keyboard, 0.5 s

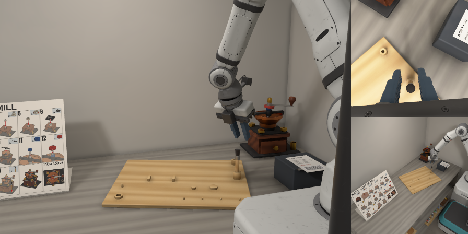R 198 335 1022, 31 91 29, 74 -3 -68, 26. Base. Camera 488, -1 26 97, 100 3 0

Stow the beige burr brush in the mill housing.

> a13 f15 s13 i2 e3
